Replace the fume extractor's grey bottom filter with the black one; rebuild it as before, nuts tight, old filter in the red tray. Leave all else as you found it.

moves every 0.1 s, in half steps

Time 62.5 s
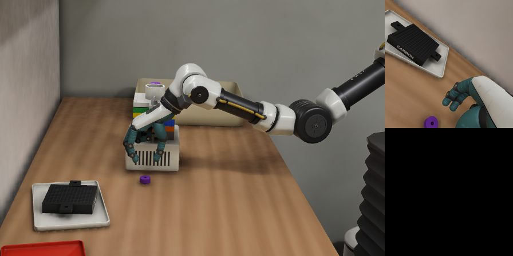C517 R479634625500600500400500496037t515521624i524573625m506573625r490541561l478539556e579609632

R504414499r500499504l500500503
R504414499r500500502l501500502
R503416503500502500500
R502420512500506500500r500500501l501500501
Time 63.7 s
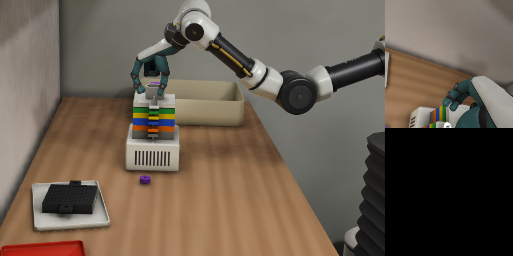C517 R480597645500600500409500541037t515521624i524572625m506573625r490540566l479540559e569592636

R505478558500540500500
R505486558502540499500
R505490558502542499500
R503494559500540500500
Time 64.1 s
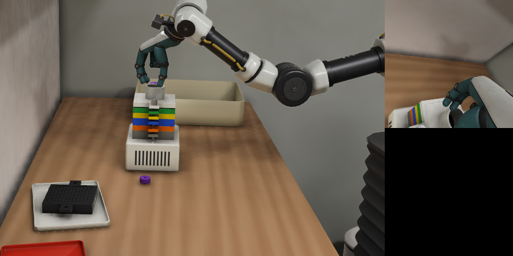C517 R480594657500600500424500565037t515521624i524572625m506573625r490540566l479540559e567588640

R504494561501540502500
R504494561501540502500
R505496558502542499500
R505496558500542500500
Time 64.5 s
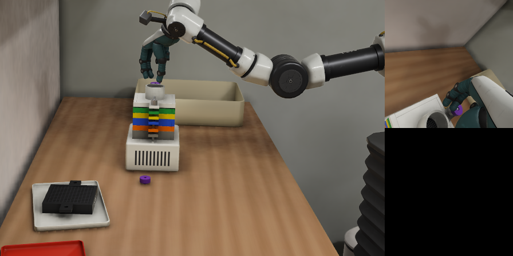C517 R480594668499600500442500581037t515521624i524572625m506573625r490540566l479540559e565583644

R505496558500540500500
R505496558500540500500
R504494550500534500500
R505494536500524500500
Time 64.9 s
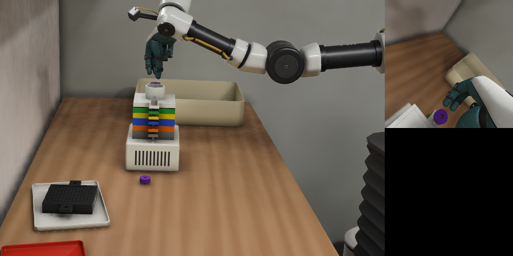C517 R480594681500600499469501595037t515521624i524572625m506573625r490540566l479540559e563575648

R505496519502514499500
R504496505
hold
hold
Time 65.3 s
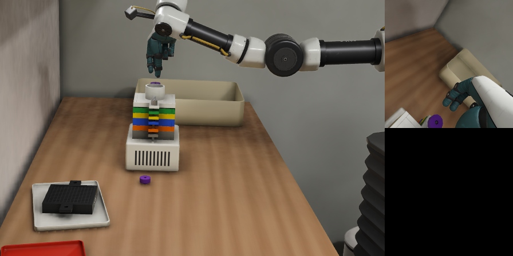C517 R480594684500600500475500597037t515521624i524572625m506573625r490540566l479540559e563572649

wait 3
R503498497
hold
hold
R506496498
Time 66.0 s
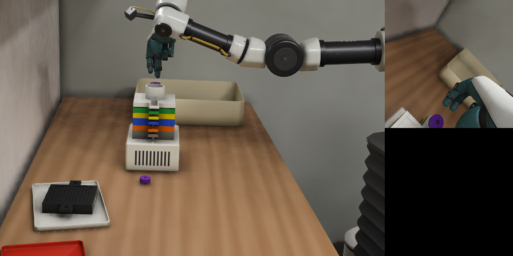C517 R480594683500600500475500597037t515521624i524572625m506573625r490540566l479540559e563572649

hold
hold
R506514498t500502500i500499500m500499500
R507530497t501507499i500497499m500497499r500500498l500500499
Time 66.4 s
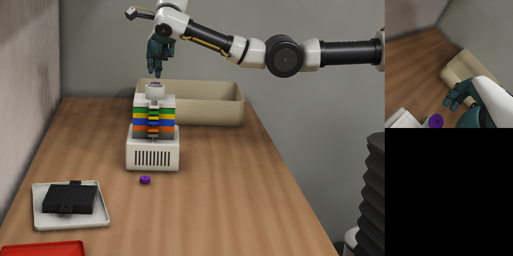C517 R481595683500600500475500597036t515521624i524572625m506573625r490540566l479540559e563573649

R507540497t500502500i500499500m500499500r500500499l500499500
R504534499t500499500i500501500r499500500
R504520499t500496501m500501501r500500501l500500501
R504506499r500500501
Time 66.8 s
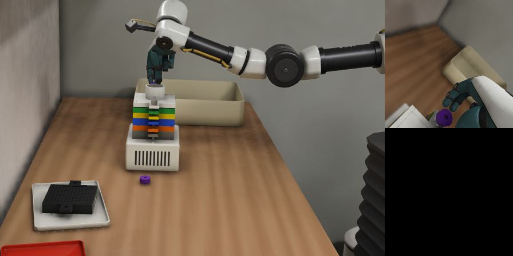C517 R481602683500600500475500597033t515523624i524572625m506572625r490540565l479539559e564579649

R506498498501500502500
Rt500505500i500495500m500495500
R504496499i500491500
Rt500505500i500496500m500495500
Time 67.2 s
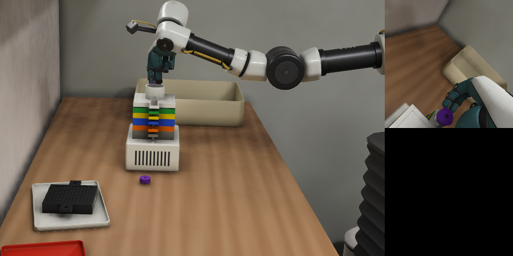C517 R481603683500600500475500597031t515524624i524570625m506570625r490540566l479539560e564580649

Rt500504500i500496500m500495500
Rt500504500i500501500m500496500
Rt499500500m500499500
Rt501509497i499495499m500496498r500500499l500500499
Rt502518494i499491497m500492496r500500497l500500497
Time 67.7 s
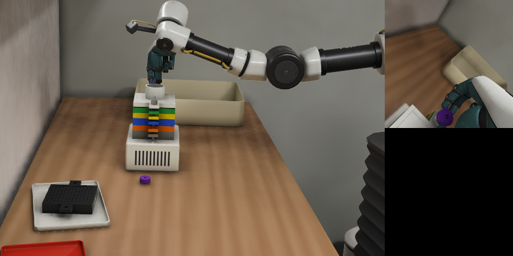C517 R481603683500600500475500597023t515528624i524567625m506565626r490540566l479539560e564580649

R504496499500498500500t501511497i499494499m500495498l501500497
R504494499500490500500t501512497i499494499m500494498r500500497
R504494499500480500500t501515495i499492498m499493497r500500497l501501498
R504496499500468500500t501517495i499491497m499492497l501500498
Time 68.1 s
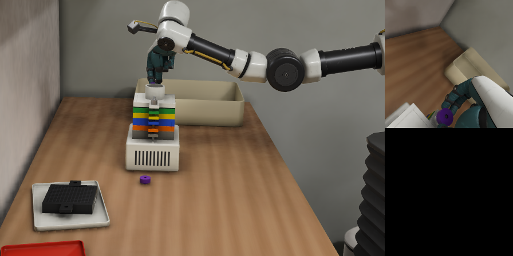C517 R481603683500600500469500595020t516530624i523566625m506563625r490540562l479540556e564582650

R504496499500456500500t501519494i499489497m499491497r500500497l500500498
R504494499500448500500t500521493i499487496m500490496r500500497l500500498
R503494497500444500500t499524491i499486496l500500498
R503496497500442500500t497525490i498484495m500490496r500501497l500501498
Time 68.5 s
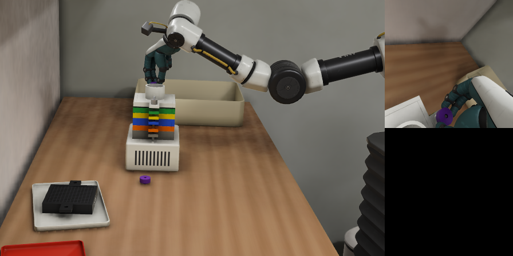C517 R481603683500600500440500580018t519531624i524566625m505562624r490540559l479540554e567591654

R503496497501444502500l500501498
R503496497501450502500
R503494497500462500500t497524491r499501499l500501499
R503496497499476498500t498521493i498486496m501491496l500501499
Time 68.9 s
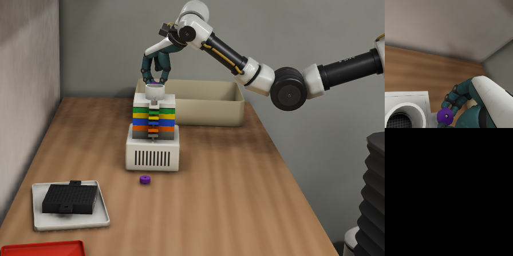C517 R481603683499600501417499556018t515531624i524566625m505563625r490541557l478541552e570596659

R504496499t500523492i498485496m501489495r499501499
Rt501524490i498485495m500488494r500502499
hold
Rt503523491i498486495
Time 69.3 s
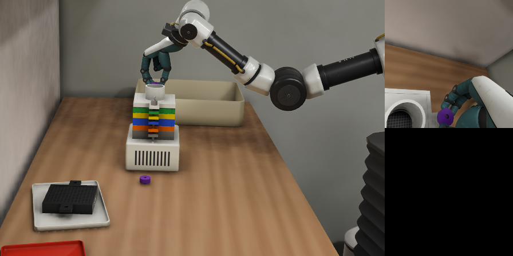C517 R481603683500600500414500552018t513531623i524565625m506563625r490543556l478542551e570596660

R504496499500496500500t503520493i498488496m500490496
R504496499500486500500t503518494
R504496499500464500500i498489497m500491497
R504496499500434500500t503517495
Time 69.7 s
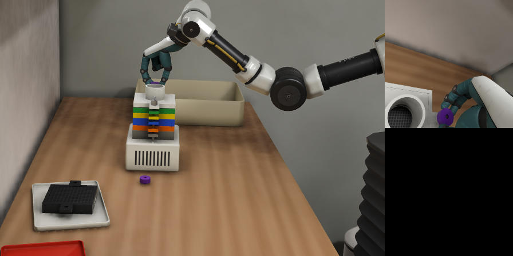C517 R481603683500600500407500537018t514531624i524565625m506563625r490543556l478542551e570597663

R504496499500406500500i498490497m500492497
R504496500500388500500t502516495
R504496499500392500500t501508498i499495499m500496499
R504496499498408501500t499500500i501500500m500499500
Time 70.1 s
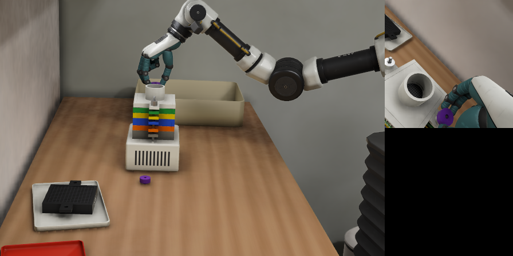C517 R481603684500600501405500468020t514530624i524565625m506564625r490543556l478542551e571593674

R506496498498442501500t500498500i500502500m500502500
R506496498498482501500t500496500i500504500m500504500
R506498498500526500500t500494500i500506500m500506500r500499502l500499501
R505496496500564500500t501495500i500504500m500506500r500497503l501497503
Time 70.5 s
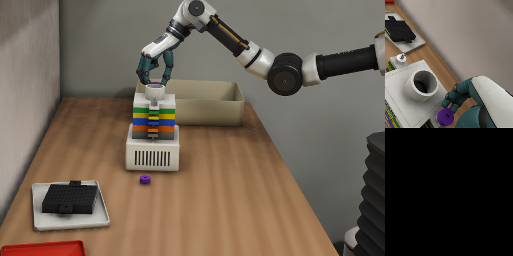C517 R481603684499600500407500463030t514525624i524571626m506569625r490542557l478541551e571590676

R503496497500592500500i500501500r500499505l501498505
R501496497500608500500m501501500r500499503l500499503
R501496497500616500500r500500502l500500502
R503496497500616500500r500501504l500500502
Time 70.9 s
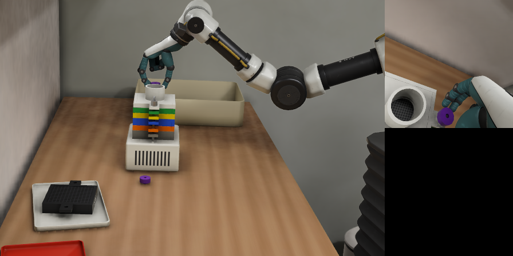C517 R481603683500600499406500535032t515523624i524570626m507571625r490541561l478539555e571597666

R503496497500616500500r500500504
R501494497502616499500
R501494497502606499500t500504501i500494500m500495500r500499503l501500503
R501494497502590499500
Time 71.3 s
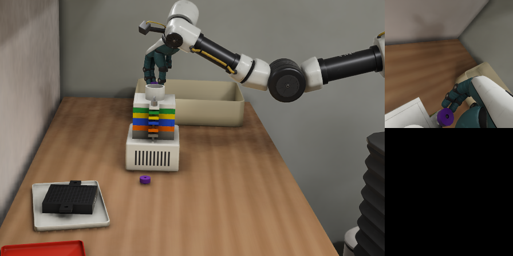C517 R481603683499600499455500589028t515525624i524568626m507569626r490541565l479539558e566589653

R504494499502560499500t500504500i500494500m500494500
R504494499502520499500t500503500i499498500m500498500
R506496500500478500500t501506499i499497499m499498499r500500499
R506496500500442500500t501513496i499493497m499494497r500500497l500500498
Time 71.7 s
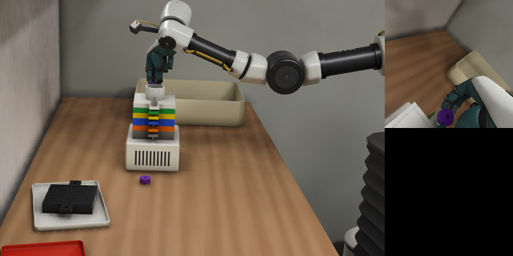C517 R481603683500600500466500594023t515528625i524565626m507566626r490540566l479539559e565583650

R506496500500418500500t502520493i498489496m499491496
R504496499500400500500i498488496r500500497l501500497
R504494499501388502500t500519494i498487497m500492497r500500497
R504494499501382502500t500518494m500492497r500500497l501501497
